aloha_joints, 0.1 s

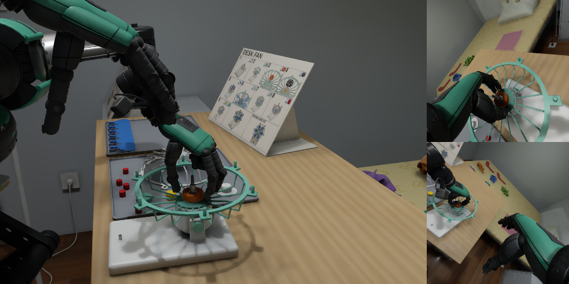R joints 106 79 -51 126 -80 89 -154, 420 -239 322, 0 0 -100, 91 42 0, 96, tips 15 -12 123, 21 106 124, 4 106 125, -13 107 122, -28 104 102. L joints 109 36 -95 120 58 -73 74, 489 4 112, -1 -1 -100, -96 28 1, 47, tips 15 -16 124, 24 -78 125, 6 -77 125, -10 -40 66, -22 -39 60. Torso joints 161. Base. Camera 540 -647 442, -2 94 -34, 100 2 -1
[1.899, 0.636, -1.664, 2.097, 1.009, -1.273, 1.297, 0.49, 0.015, -0.016, 0.124, 0.024, -0.078, 0.125, 0.006, -0.077, 0.125, -0.010, -0.040, 0.066, -0.022, -0.039, 0.060, 1.849, 1.376, -0.889, 2.196, -1.401, 1.559, -2.695, 1.00, 0.015, -0.012, 0.123, 0.021, 0.106, 0.124, 0.004, 0.106, 0.125, -0.013, 0.107, 0.122, -0.028, 0.104, 0.102, 0.161, 0.000, 0.000, 0.000]

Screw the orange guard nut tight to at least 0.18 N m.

[1.922, 0.456, -1.678, 2.018, 1.010, -1.604, 1.775, 0.47, 0.015, -0.018, 0.124, 0.024, -0.075, 0.125, 0.006, -0.075, 0.125, -0.010, -0.040, 0.066, -0.021, -0.039, 0.060, 1.851, 1.375, -0.887, 2.195, -1.399, 1.561, -2.695, 1.00, 0.015, -0.012, 0.123, 0.021, 0.106, 0.124, 0.004, 0.106, 0.125, -0.013, 0.107, 0.122, -0.028, 0.104, 0.102, 0.160, 0.000, 0.000, 0.000]
